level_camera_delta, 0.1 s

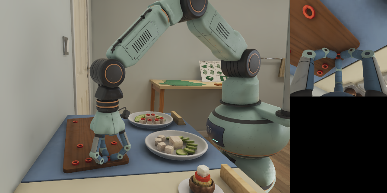R -97 298 529, 0 100 0, 52 0 -86, 12, tips 0 -14 132, 12 7 132, -12 7 132. Base. Camera 309, 1 20 98, 100 -3 0

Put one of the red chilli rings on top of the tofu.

R503484501500500500488t500502499i496498498m504498498
